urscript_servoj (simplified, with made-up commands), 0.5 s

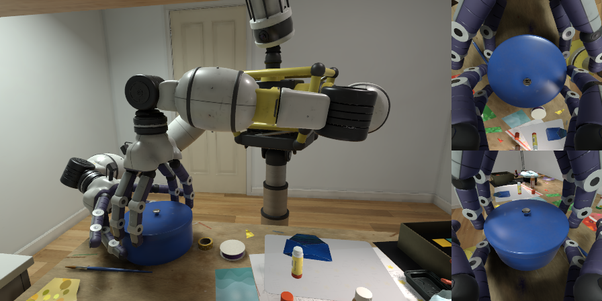R joints 43 31 -35 85 -69 75 -156, 743 -93 57, -7 94 -32, 100 8 0, 202, tips 29 -159 208, 29 164 206, -29 104 238, -29 -104 238. L joints 91 5 -83 73 -91 96 -107, 740 -59 92, 0 -2 -100, -100 -8 0, 189, tips 30 108 235, 29 -107 235, -29 -104 236, -29 104 236. Torso joints 506. Camera 1173 451 430, -82 -53 -24, -54 84 -2
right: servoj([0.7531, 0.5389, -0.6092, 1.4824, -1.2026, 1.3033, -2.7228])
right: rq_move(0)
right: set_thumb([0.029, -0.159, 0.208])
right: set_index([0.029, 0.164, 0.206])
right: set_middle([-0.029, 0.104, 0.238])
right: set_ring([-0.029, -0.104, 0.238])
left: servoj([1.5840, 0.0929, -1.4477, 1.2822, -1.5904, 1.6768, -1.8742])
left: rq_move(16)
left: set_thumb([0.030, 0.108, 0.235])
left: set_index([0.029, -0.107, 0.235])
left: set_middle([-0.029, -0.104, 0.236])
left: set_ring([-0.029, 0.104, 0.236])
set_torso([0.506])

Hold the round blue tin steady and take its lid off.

right: servoj([0.7517, 0.5380, -0.6097, 1.4801, -1.2031, 1.3034, -2.7261])
right: set_thumb([0.029, -0.158, 0.209])
right: set_index([0.029, 0.163, 0.207])
right: set_middle([-0.029, 0.092, 0.240])
right: set_ring([-0.029, -0.092, 0.240])
left: servoj([1.5921, 0.0915, -1.4447, 1.2811, -1.5867, 1.6841, -1.8737])
left: rq_move(35)
left: set_thumb([0.030, 0.075, 0.241])
left: set_index([0.029, -0.054, 0.240])
left: set_middle([-0.029, -0.055, 0.240])
left: set_ring([-0.029, 0.055, 0.240])
